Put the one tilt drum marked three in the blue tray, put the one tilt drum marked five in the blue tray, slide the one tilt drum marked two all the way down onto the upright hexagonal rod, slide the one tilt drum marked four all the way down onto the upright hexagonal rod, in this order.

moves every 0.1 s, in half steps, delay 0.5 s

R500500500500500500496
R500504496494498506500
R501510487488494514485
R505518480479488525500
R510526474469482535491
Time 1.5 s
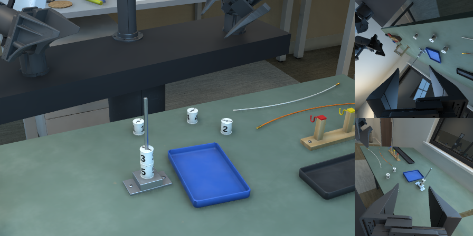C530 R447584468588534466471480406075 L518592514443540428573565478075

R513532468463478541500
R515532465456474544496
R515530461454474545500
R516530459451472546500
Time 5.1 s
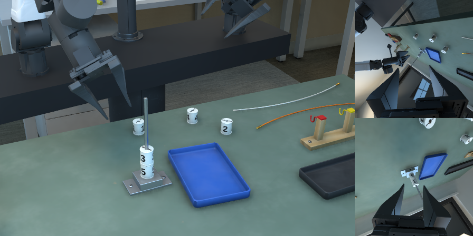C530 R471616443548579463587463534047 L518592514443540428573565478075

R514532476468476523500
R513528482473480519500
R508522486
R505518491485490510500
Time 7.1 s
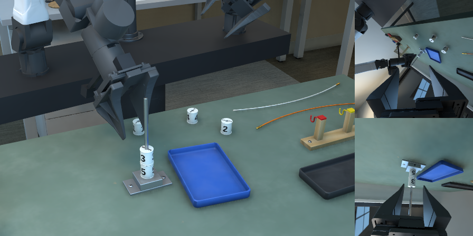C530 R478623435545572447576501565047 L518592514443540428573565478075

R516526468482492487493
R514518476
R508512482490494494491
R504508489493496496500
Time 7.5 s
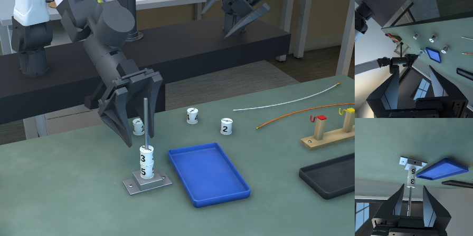C530 R482626430550566444574501567047 L518592514443540428573565478075

hold
R498510496
hold
hold
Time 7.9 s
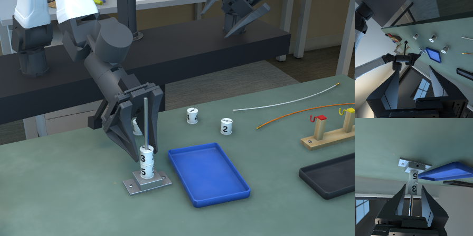C530 R484630426554559440573502569040 L518592514443540428573565478075

R495514502501498503466
hold
hold
hold
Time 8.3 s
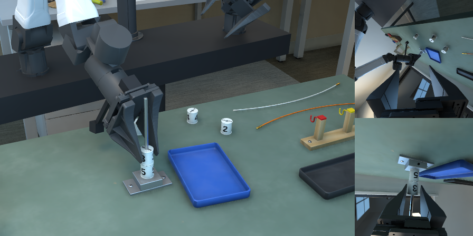C530 R485630424556556439572503569034 L518592514443540428573565478075

hold
hold
R498486503504500500500
R499460506508502502500
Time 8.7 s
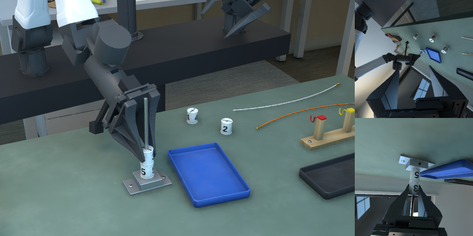C530 R485630424556556439572503569023 L518592514443540428573565478075

R495444518518502513500
R486428529528502523500
R479414534536500534500
R471414539543498543500
R470424541548498550500
R472426537549496551500
R481422530543496543500
R488424521
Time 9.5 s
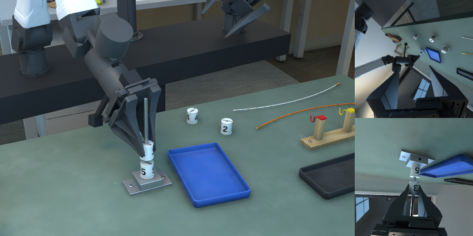C530 R485625424554559441572503569023 L518592514443540428573565478075

R494418515518496522500
R500402509506496510500
R502404504502498505500
R505420503502498505500
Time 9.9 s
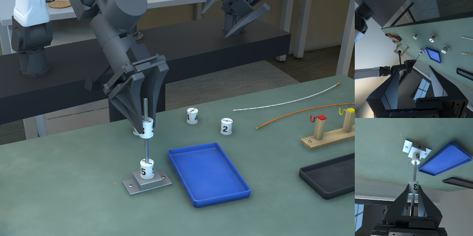C530 R485612425544576452572502569023 L518592514443540428573565478075

R514436503501502503500
R526458508502506501500
R542508524503508502500
R557554537
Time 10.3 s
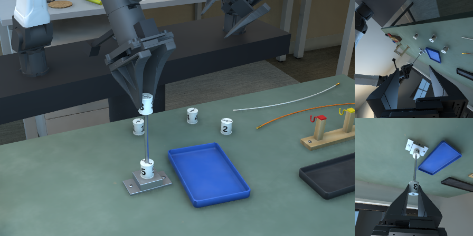C530 R484601426535585461572502570023 L518592514443540428573565478075

R563582543
R562596537
R554596526502506501500
R549588511498506499500
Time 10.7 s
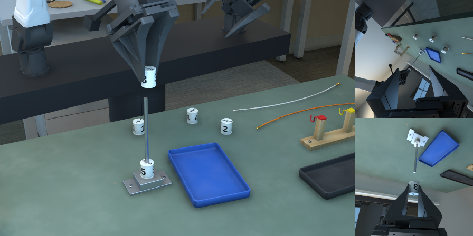C530 R486588425537583459572503570023 L518592514443540428573565478075

R553594505493506496500
R561610502492506493500
R562634508493504496500
R559652513
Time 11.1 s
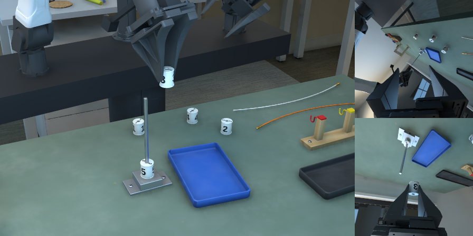C530 R493593431536585461572502570023 L518592514443540428573565478075

R553650516497504501500
R546636517497504501500
R539606513498504499500
R534580510497504498500
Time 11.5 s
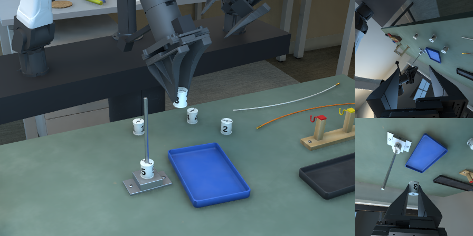C530 R499605434535585461572502569023 L518592514443540428573565478075

R525558505
R519542504497504498500
hold
hold
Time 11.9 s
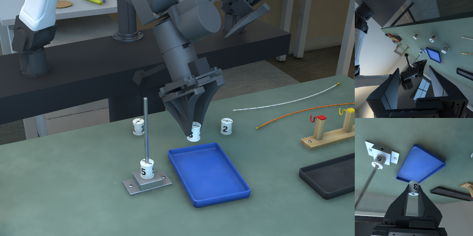C530 R505625437534586462571503570023 L518592514443540428573565478075

hold
hold
R497524505501502503500
hold
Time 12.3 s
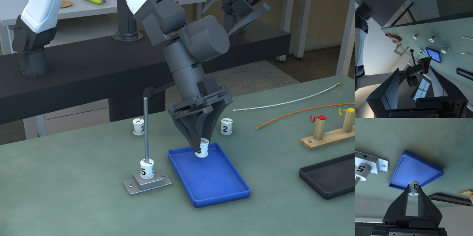C530 R509633438534586462571503570023 L518592514443540428573565478075

hold
hold
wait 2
R492534498501500503500
R489544491499500502500
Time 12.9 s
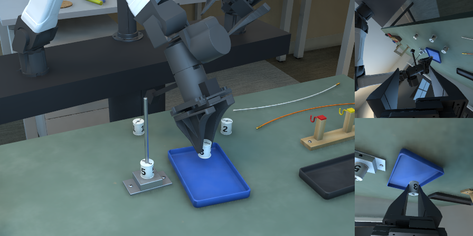C530 R510633438535585461571503570023 L518592514443540428573565478075

R486560492501498503500
R485570498503496502500
R483570502504496505500
R483560502
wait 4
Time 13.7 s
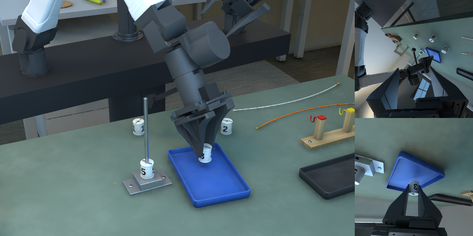C530 R510637438535585461572503570023 L518592514443540428573565478075

R495514502502498501510
R500500500500500500523
R500496500
hold
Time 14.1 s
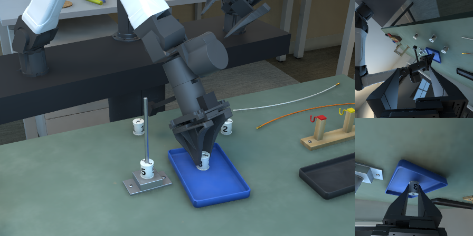C530 R509640438536585461571502570023 L518592514443540428573565478075

R500496500
R500496500
hold
hold
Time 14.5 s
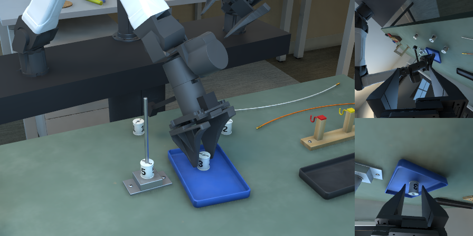C530 R510640437536585461571502570046 L518592514443540428573565478075

R495480513502500501500
R489462524
R479440529
R468420528497500498500
R454416520492498491500
R436430512485494482500
R404458508485494482500
R382480502485492482500
R382490486486496485500
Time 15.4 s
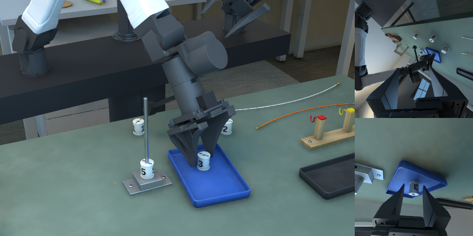C530 R509640439535585461571503570046 L518592514443540428573565478075

R404488471484496484500
R439482458
R465482448482492483500
R482488439486492485500
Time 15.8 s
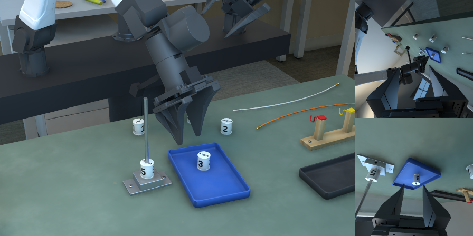C530 R501630443539582459571502571046 L518592514443540428573565478075

R490498437488494489500
R496500447492496491500
R499506461
R503508474
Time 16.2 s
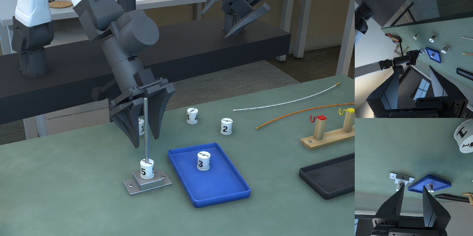C530 R481632442540580456572502569046 L518592514443540428573565478075

hold
hold
hold
hold
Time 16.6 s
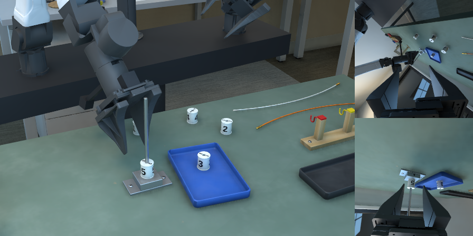C530 R478631434544576452573502569046 L518592515443540428573565478075

R510494483
hold
hold
hold
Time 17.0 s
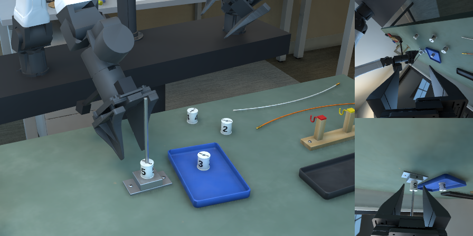C530 R477633433544576453572501569046 L518592514443540428573565478075

hold
R513502482492500493500
R519508479488502489500
R535512471481502480500
R547518467475500475500
R544526467473502475500
R538528466474504476500
R533522470477504480500
R527516476482504483494
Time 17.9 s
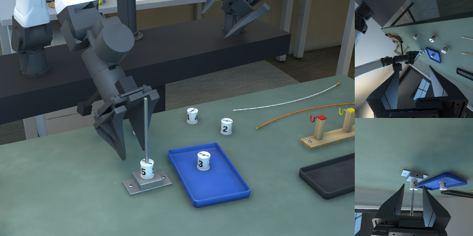C530 R478632431546574451572502569046 L518592514443540428573565478075

R520510481
R514508487492502491494
R509508496494502494500
hold
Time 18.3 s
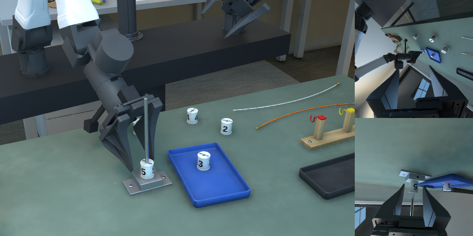C530 R482637428551565445572502569046 L518592514443540428573565478075

hold
R499514506
hold
R497518510502502501466
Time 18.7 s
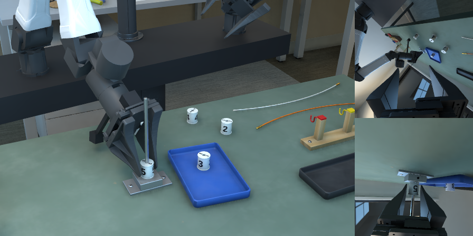C530 R485637425555559440573502569034 L518592514443540428573565478075

R497518510
hold
hold
hold
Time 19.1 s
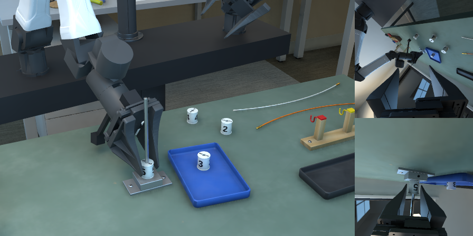C530 R486637424555557439573503569034 L518592514443540428573565478075

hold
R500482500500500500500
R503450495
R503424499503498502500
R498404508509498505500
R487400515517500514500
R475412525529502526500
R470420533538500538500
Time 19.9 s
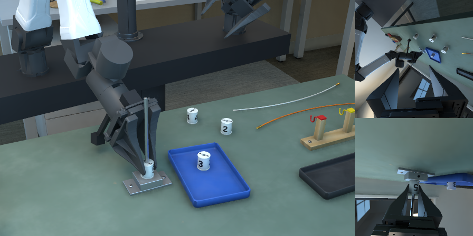C530 R486637424555557439573503569023 L518592514443540428573565478075

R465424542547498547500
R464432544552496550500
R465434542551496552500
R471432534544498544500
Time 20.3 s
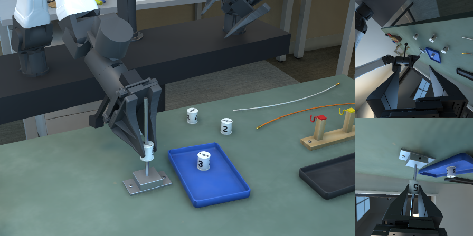C530 R486625424555558440573503569025 L518592514443540428573565478075

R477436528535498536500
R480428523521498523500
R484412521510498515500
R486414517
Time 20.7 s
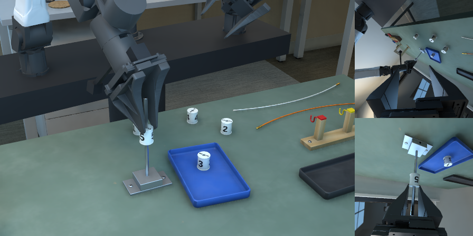C530 R486612424546573450572502569024 L518592514443540428573565478075

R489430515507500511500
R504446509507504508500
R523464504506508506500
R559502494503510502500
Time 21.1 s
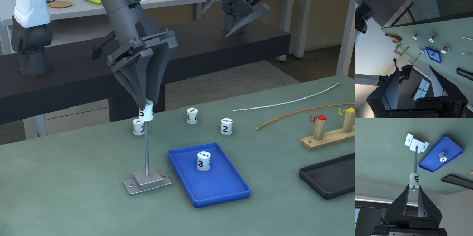C530 R486600424538583459571502570023 L518592514443540428573565478075

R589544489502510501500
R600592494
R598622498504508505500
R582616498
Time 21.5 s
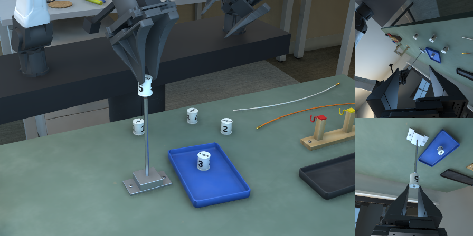C530 R486588424538583459572502570023 L518592515443540428573565478075

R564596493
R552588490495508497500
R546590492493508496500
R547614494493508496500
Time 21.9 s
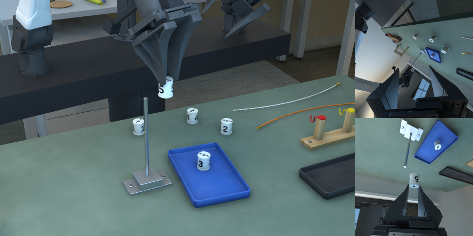C530 R496593424536584460573502569023 L518592514443540428573565478075

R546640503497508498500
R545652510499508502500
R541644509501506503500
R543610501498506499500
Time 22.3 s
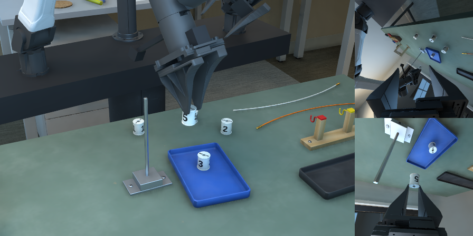C530 R504605424535585461573502568023 L518592514443540428573565478075

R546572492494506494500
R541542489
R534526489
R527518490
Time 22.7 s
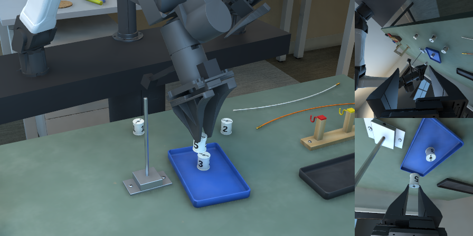C530 R509621425534585460574502567023 L518592514443540428573565478075

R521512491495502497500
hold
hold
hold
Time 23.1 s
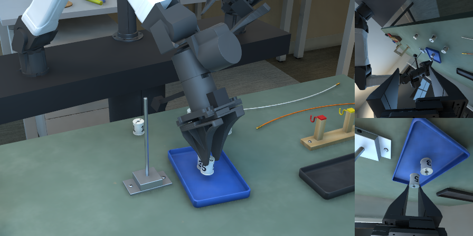C530 R513632426533585460575502566023 L518592514443540428573565478075

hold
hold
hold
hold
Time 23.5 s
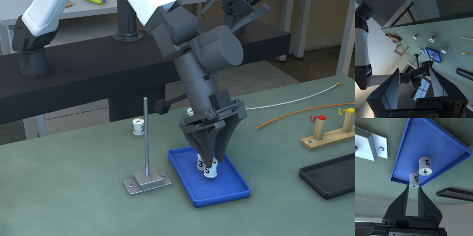C530 R515633425534585459575502566023 L518592514443540428573565478075

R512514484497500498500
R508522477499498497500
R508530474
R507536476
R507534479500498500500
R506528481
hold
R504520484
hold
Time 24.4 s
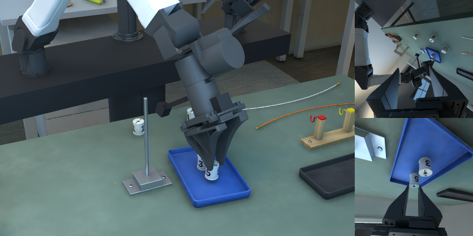C530 R515635424534585459575502566023 L518592515443540428573565478075

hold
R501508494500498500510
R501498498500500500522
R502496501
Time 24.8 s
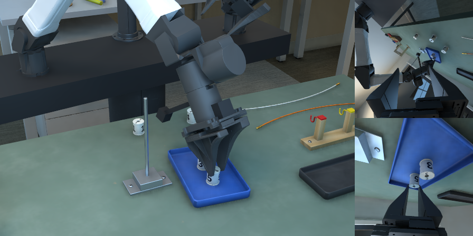C530 R515636423534585459575502566023 L518592514443540428573565478075

hold
hold
R497478514502500501500
R492458526503498502500
R494432531501490503500
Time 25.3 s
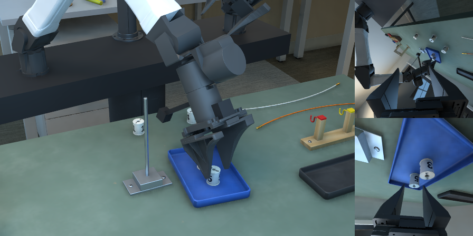C530 R515636423534585459575502566045 L518592514443540428573565478075

R497412533501480503500
R503424539501466507500
R505458544505454512500
R505486551508444518500
R504502553510438522500
R509502553510434522500
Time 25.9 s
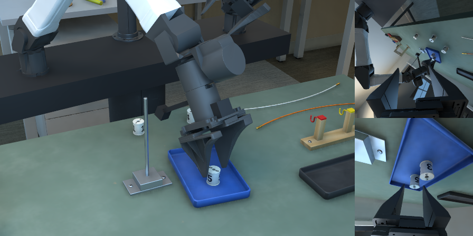C530 R514635425533586460575502566045 L518592514443540428573565478075

R512504553509432521500
R512512553511430520500
R507520557511430520500
R504524558513430521500
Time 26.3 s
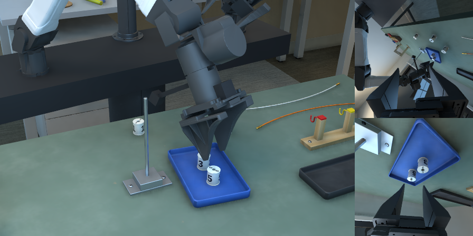C530 R514629429535587466563505577045 L518592514443540428573565478075

R502524557512430519500
R504518558514430515500
R507516557514430512500
R509514558513430510500
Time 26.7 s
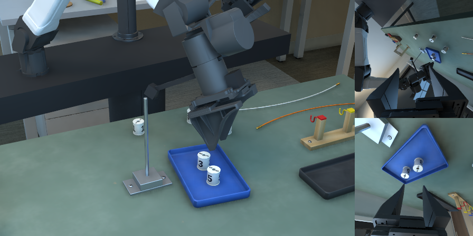C530 R517627434536590476541507591045 L518592514443540428573565478075

R510514556513430510500
R510516559514430508500
R510516559515430506500
R509516558516430504500
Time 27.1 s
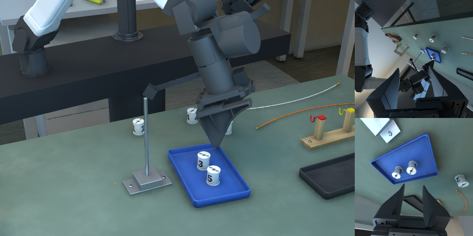C530 R517628440534593490514506599045 L518592514443540428573565478075

R508516560515430502500
R508514560516430500500
R509514560517430498500
R511512561519430495500
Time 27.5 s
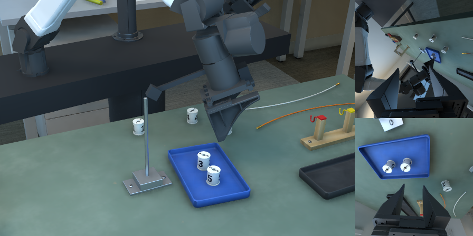C530 R519628446533594502486503599045 L518592514443540428573565478075

R512512560518430492500
R511514561519432490500
R511512561519432490500
R513512562519434488500
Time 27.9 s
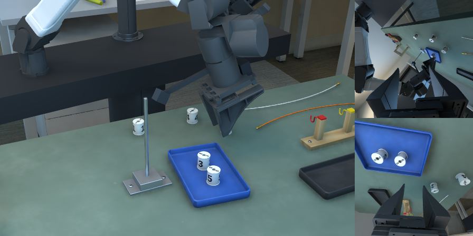C530 R520628452530594515460498591045 L518592514443540428573565478075

R513510562520436486500
R512510560520440486500
R511510554519448488500
R508512546518456489500
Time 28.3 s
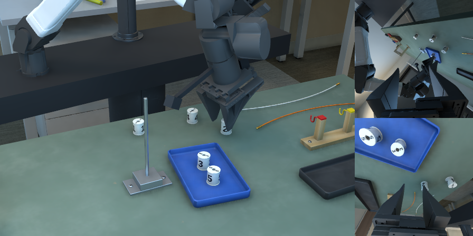C530 R521628458526592528436495577045 L518592514443540428573565478075

R506512538514466492500
R505512532512476495500
hold
R504510521
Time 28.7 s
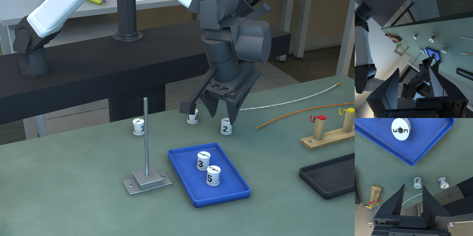C530 R522628464523589540418495558045 L518592514443540428573565478075

hold
hold
hold
hold
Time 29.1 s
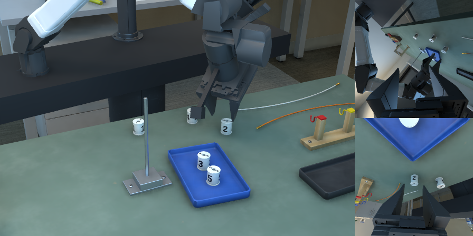C530 R522628467520586547411496546045 L518592514443540428573565478075

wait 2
R506514517505490498500
R507520520505484498500
R511534529506476497500
R514546536506468497500
R516554541508466498500
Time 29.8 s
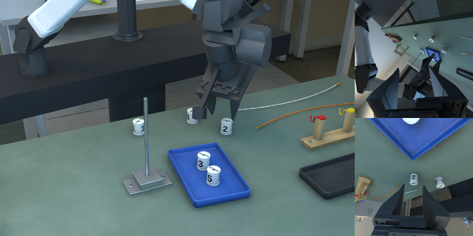C530 R522628468519586548410496544045 L518592514443540428573565478075

R517556544507466499500
R514548540507472499500
R511538534507476499494
R509528526
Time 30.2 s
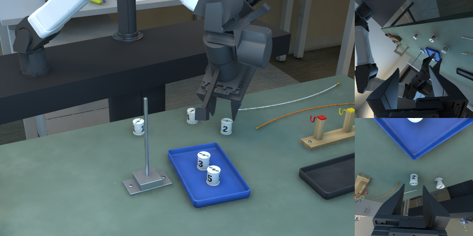C530 R523630469517586549408497539045 L518592514443540428573565478075

R507520520505488498494
hold
R503514515504494500466
hold
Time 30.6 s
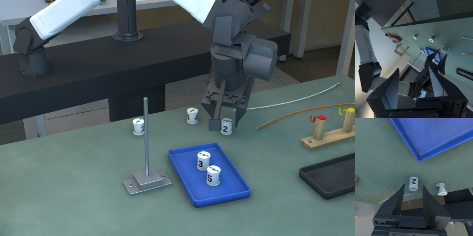C530 R525636473511585552404496528045 L518592514443540428573565478075

hold
hold
hold
hold
